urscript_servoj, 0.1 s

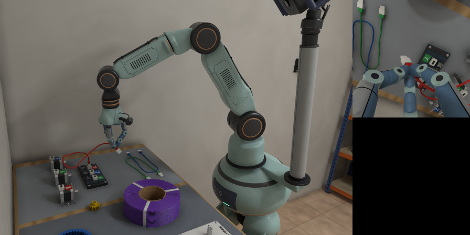R joints 20 19 93 -2 62 -12, 440 -182 157, -9 -6 -99, 99 -12 -9, 0, tips 0 -9 146, 6 1 148, -6 1 148. Torso joints 202. Base. Camera 727 717 552, -50 -82 -29, -86 51 6
servoj([0.3462, 0.3329, 1.6210, -0.0285, 1.0859, -0.2150])
rq_move(255)
set_thumb([0.000, -0.009, 0.146])
set_index([0.006, 0.001, 0.148])
set_middle([-0.006, 0.001, 0.148])
set_torso([0.202])
set_base([0.000, 0.000, 0.0000])

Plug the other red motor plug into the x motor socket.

servoj([0.2988, 0.3005, 1.6524, -0.0305, 0.9963, 0.0416])
set_thumb([0.000, -0.004, 0.144])
set_index([-0.007, -0.004, 0.141])
set_middle([0.007, -0.004, 0.141])
